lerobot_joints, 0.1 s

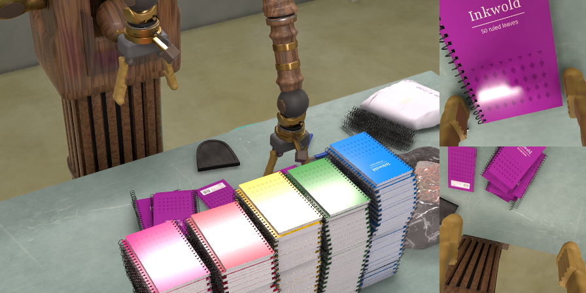R joints 148 -3 25 85 -12 -64 28, 489 -86 360, 0 0 -100, 0 -100 0, 100. L joints 109 5 -1 88 -2 -20 -2, 486 273 12, 0 0 -100, 0 -100 0, 100. Torso joints 409. Camera 1601 -531 1108, -70 39 -60, 47 88 1
{"right_j1.pos": 148.1, "right_j2.pos": -2.8, "right_j3.pos": 24.6, "right_j4.pos": 84.9, "right_j5.pos": -12.1, "right_j6.pos": -64.4, "right_j7.pos": 27.7, "right_grip.pos": 100, "left_j1.pos": 109.4, "left_j2.pos": 4.8, "left_j3.pos": -0.7, "left_j4.pos": 88.0, "left_j5.pos": -2.4, "left_j6.pos": -20.4, "left_j7.pos": -2.5, "left_grip.pos": 100, "t1.pos": 409.2}

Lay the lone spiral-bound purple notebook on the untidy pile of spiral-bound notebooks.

{"right_j1.pos": 148.0, "right_j2.pos": -2.8, "right_j3.pos": 24.6, "right_j4.pos": 84.8, "right_j5.pos": -12.1, "right_j6.pos": -64.4, "right_j7.pos": 27.7, "right_grip.pos": 100, "left_j1.pos": 109.1, "left_j2.pos": 4.8, "left_j3.pos": -0.7, "left_j4.pos": 87.5, "left_j5.pos": -2.4, "left_j6.pos": -20.7, "left_j7.pos": -2.5, "left_grip.pos": 88, "t1.pos": 409.2}
